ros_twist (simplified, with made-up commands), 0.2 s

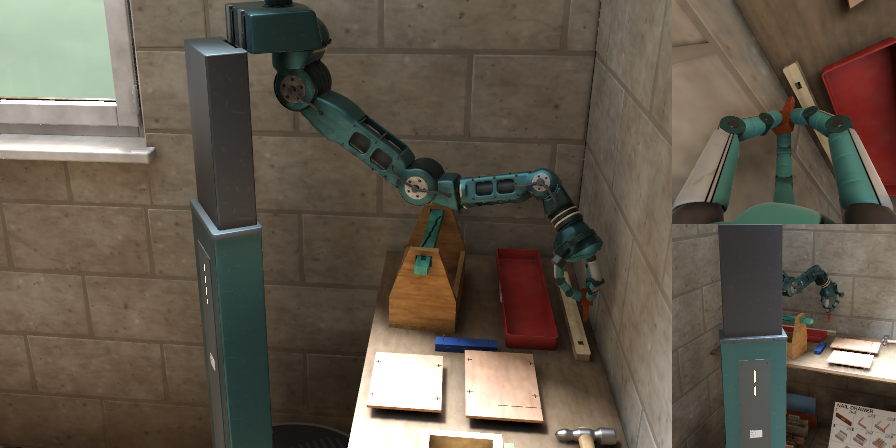R 524 -481 144, 23 -14 -96, 0 99 -15, 13, tips 0 -12 152, 15 8 152, -13 8 152. Base. Camera -508 -1661 921, 34 86 -38, 93 -38 -1

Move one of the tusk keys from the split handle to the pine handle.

twist: {linear: {x: 0.000, y: 0.000, z: -0.096}, angular: {x: 0.00, y: 0.00, z: 0.00}}
gripper: {position: 0.000}
thumb: {thumb_x: 0.000, thumb_y: 0.000, thumb_z: 0.000}
index: {index_x: 0.000, index_y: 0.000, index_z: 0.000}
middle: {middle_x: 0.000, middle_y: 0.000, middle_z: 0.000}
cmd_vel: {linear: {x: 0.000, y: 0.000}, angular: {z: 0.00}}
